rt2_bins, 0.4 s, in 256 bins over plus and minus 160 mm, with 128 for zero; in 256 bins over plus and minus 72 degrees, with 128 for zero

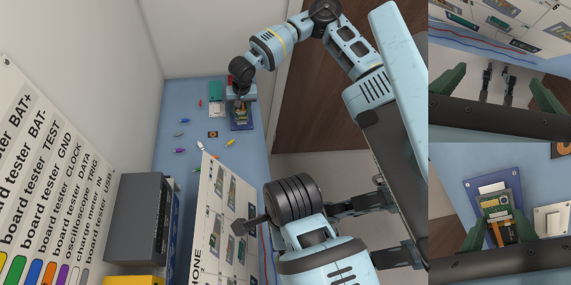R 479 -434 41, 1 0 -100, 100 -4 1, 48. L 461 77 217, 0 0 -100, 0 -100 0, 110. Base. Camera 555 204 796, 5 -55 -83, -99 5 -9

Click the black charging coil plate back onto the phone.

0 131 130 138 128 128 128 144 128 128 128 128 128 128 0 128 128 128
